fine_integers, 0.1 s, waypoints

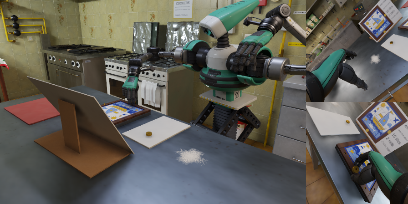R 517 -196 48, 1 1 -100, 74 67 1, 34, tips 15 22 125, 24 71 126, 6 72 126, -10 40 66, -21 39 59. L 379 366 307, 16 0 -99, -99 0 -16, 96, tips 15 12 123, 21 -106 124, 4 -106 125, -13 -107 122, -28 -104 102. Base. Camera 1090 847 468, -53 -78 -34, -83 56 -1
51671,-19646,4847,12712,28652,192,3440,1510,2214,12468,2399,7147,12560,635,7160,12568,-978,4002,6608,-2117,3884,5924,37908,36566,30714,-21428,21335,-1678,9600,1504,1199,12309,2109,-10567,12423,396,-10620,12530,-1255,-10690,12154,-2813,-10439,10221,0,0,0

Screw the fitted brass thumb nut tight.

51741,-19620,4867,3628,31266,268,3430,1500,2175,12468,2394,7192,12534,624,7221,12574,-984,4010,6596,-2084,3887,5914,37947,36669,30771,-21567,21370,-1554,9600,1504,1198,12309,2110,-10566,12423,396,-10620,12530,-1255,-10690,12154,-2813,-10439,10221,2,44,-1
